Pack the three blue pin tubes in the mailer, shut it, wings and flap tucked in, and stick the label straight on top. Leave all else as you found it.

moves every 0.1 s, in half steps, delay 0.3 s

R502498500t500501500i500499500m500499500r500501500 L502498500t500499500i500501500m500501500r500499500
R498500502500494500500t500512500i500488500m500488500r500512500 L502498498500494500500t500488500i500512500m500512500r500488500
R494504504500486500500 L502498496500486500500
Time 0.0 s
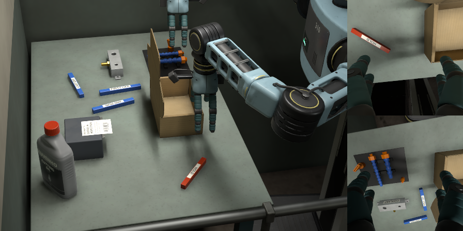C537 R506709635500600500506500400112t519434631i519566631m481566631r481434631e557665691 L523717542500600500494500600111t519566631i519434631m481434631r481566631e569672481

R484510509500472500500t500511500i500489500m500489500r500511500 L502498492500472500500t500489500i500511500m500511500r500489500
R471516515500456500500t500510499i500490499m500490499r500510499 L505498488500456500500t500489499i500511499m500511499r500489499
R463520518500442500500t500511500i500490500m500490500r500510500 L505498486500444500500t500489500i500511500m500511500r500489500
R459522518500434502500t500511500i500489500m500489500r500511500 L505496486500438500500t500488500i500511500m500511500r500489500
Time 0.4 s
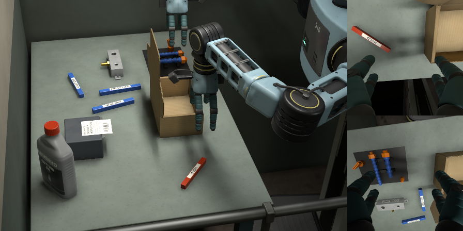C537 R505710635500600500512500401095t519445631i519556632m481556632r481444632e557665691 L523717542500600500488500599095t519556631i519444632m481444632r481556631e569672481

R459522520500432502500t500512500i500489500m500489500r500511500 L505496484500436500500t500488500i500512500m500512500r500488500
R459522520500432502500t500512500i500489500m500489500r500511500 L505496484500434500500t500488500i500512500m500512500r500488500
R459522520500434502500t500512500i500489500m500489500r500511500 L507496484500434500500t500488500i500511500m500511500r500488500
R457524520500434502500t500512500i500489500m500489500r500511500 L505496484500434500500t500488500i500512500m500512500r500488500
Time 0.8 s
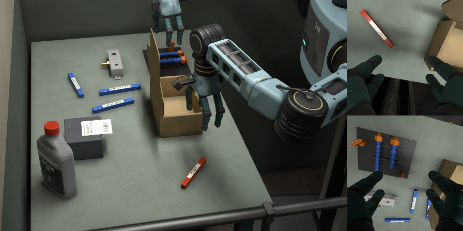C537 R498713638501600500546499411072t519457631i519545631m481545631r481455631e555667689 L523717539500600500455500589071t519543631i519455631m481455631r481545631e570672480

R457524520500432502500t500511500i500488500m500488500r500512500 L505496484500436500500t500488500i500512500m500512500r500488500
R457522520502432502500t500505500i500488500m500488500r500511500 L505496484500436500500t500495500i500512500m500512500r500488500
R459522522502432502500t500504500i500494500m500494500r500506500 L505496484500436500500t500495500i500506500m500506500r500494500e510492493
R459522520500432502500i500498499m500498499r500502499 L505496484500434500500t500497500i500506500m500506500r500494500
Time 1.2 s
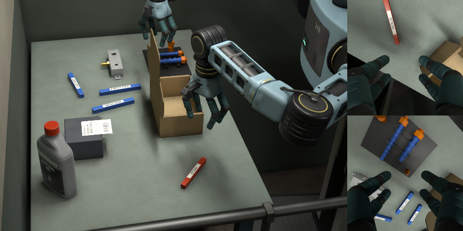C537 R490718642501600499578499438046t519471631i519533632m481533632r481467632e553669686 L524716536500600500423500564044t519529631i519468631m481468631r481532631e572672478

R459524520500432502500t500506499i500494498m500494498r500506498 L505496484498434500500t500496499i500504499m500504499r500496499
R457522520500432502500t500501500i500498500m500498500r500502500 L505496484498436500500t500493498i500510497m500510497r500490497
R457522520502434502500r500502500 L505498486500446500500t500497499i500504499m500504499r500496499
R459522520500436502500 L504498490500460500500t500495499i500508498m500508498r500492498
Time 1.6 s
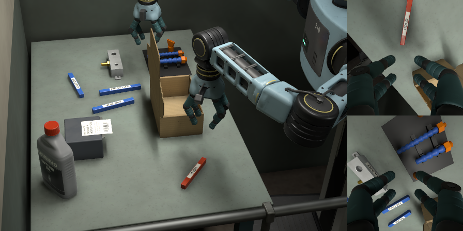C537 R483721645501600500596499471033t519476631i519525631m481525631r481474631e550671682 L524716534500600501405500533030t519523631i519476631m481476631r481524631e574671476

R467518516500444502500 L504498494500476500500t500503501i500497501m500497501r500503501
R475512513500458502500
R486508507502474502500
Lr500503501
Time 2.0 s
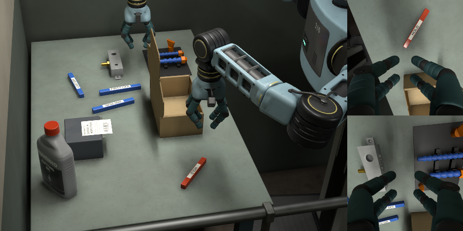C537 R474726649501600500599499517030t519477631i519523631m481523631r481477631e546674676 L525715531500600500400500496017t519517630i519484630m481484630r481516630e576671475

hold
hold
hold
hold
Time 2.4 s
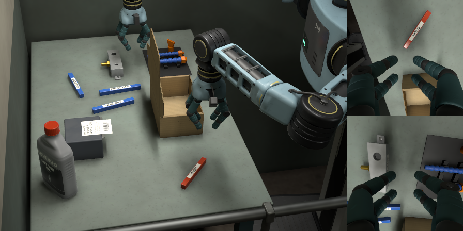C537 R471728650500600500595500532030t519477631i519523631m481523631r481477631e545675672 L525715531500600500400500493024t519521631i519480631m481480631r481520631e576671475

R504498502
R506498502 L504498500
hold
hold
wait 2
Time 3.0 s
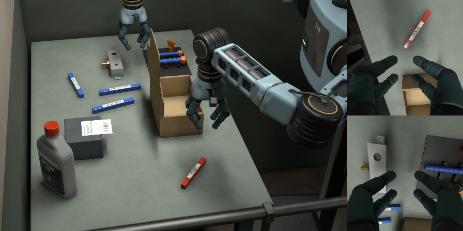C537 R471728651500600500595500532030t519477631i519523631m481523631r481477631e545674672 L525715531500600500400500494024t519521631i519480631m481480631r481520631e576671475

B503501501
B512502504
B523505509
R496502498 B534507512
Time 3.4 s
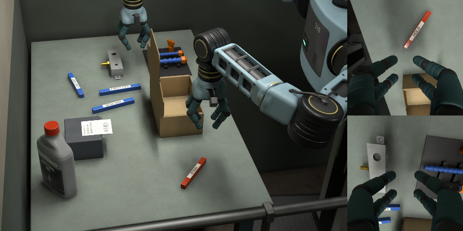C537 R471728651500600500595500532030t519477631i519523631m481523631r481477631e545674673 L525715531500600500400500494024t519521631i519480631m481480631r481520631e576671475

B542509515
B546510517
B547510517
B546510516
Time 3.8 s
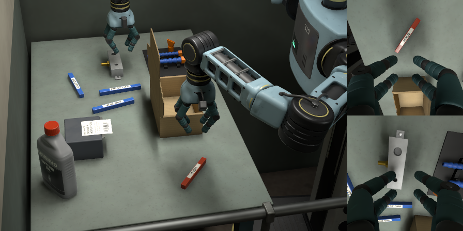C537 R458728643500600500594500535030t519477631i519523631m481523631r481477631e534675667 L515715525500600500400500491024t519521631i519480631m481480631r481520631e570671471

B541509515
B534507513
B524505509
B513503505
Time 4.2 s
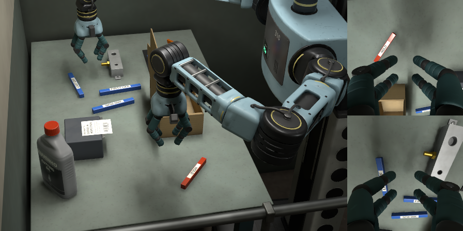C537 R435728628500600500592500539030t519477631i519523631m481523631r481477631e510674657 L498715513500600500401500486024t519521631i519480631m481480631r481520631e556671462

hold
hold
hold
hold
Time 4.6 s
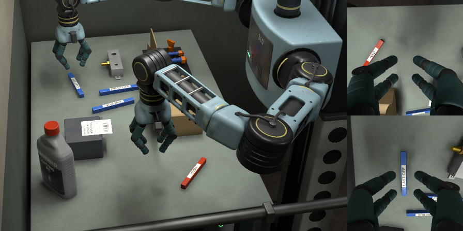C537 R425728620500600501591500542030t519477631i519523631m481523631r481477631e497674651 L491715507500600500401500483024t519521631i519480631m481480631r481520631e549671457

hold
hold
hold
hold
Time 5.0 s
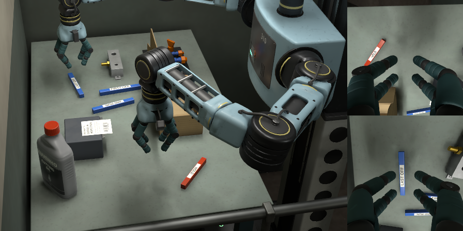C537 R426727621500600500591500542030t519477631i519523631m481523631r481477631e497674650 L492715507500600500401500483024t519521631i519480631m481480631r481520631e549671457

hold
hold
R500510500
R496524499t500504500i500496500m500496500r500504500
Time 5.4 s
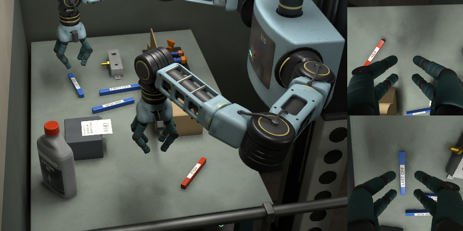C537 R426727621500600500591500542030t519477631i519523631m481523631r481477631e497674650 L492715507500600500401500483024t519521631i519480631m481480631r481520631e549671457

R492548499t500504499i500494498m500494498r500505499
R488566498t500503500i500496500m500496500r500504500
R492570499t500503499i500494499m500494499r500504499
R496562499t500499500i500501500m500501500r500499500
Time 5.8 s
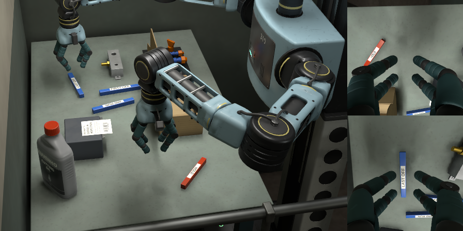C537 R425729621500600500591500542029t519478631i519523631m481523631r481477631e497675650 L492715507500600500401500483024t519521631i519480631m481480631r481520631e549671457

R500548500t500500501i500501500m500501500r500500501
R504534501t500499501r500499501
R504518501
hold
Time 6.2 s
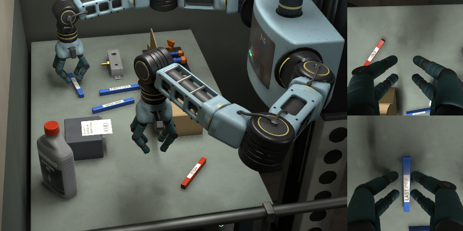C537 R423743621500600500591500542021t519481631i519518631m481518631r481481630e496681646 L492715507500600500401500483024t519521631i519480631m481480631r481520631e549671457

hold
Rt500506500i500496501m500496501r500505500
hold
Rt500506499i500496500m500496500r500505499
Rt500506500i500494500m500494500r500505500
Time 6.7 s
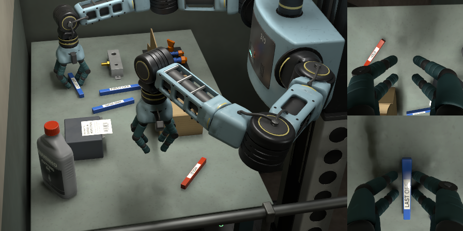C537 R423746620500600500591500542022t519481632i519519631m481519631r481481631e496683645 L492715507500600500401500483024t519521631i519480631m481480631r481520631e549671457

Rt500506500i500494500m500494500r500505500
Rt500501500i500499500m500499500
Rt500503498i500495498m500495498r500503498
Rt500507496i500489495m500490495r500509496
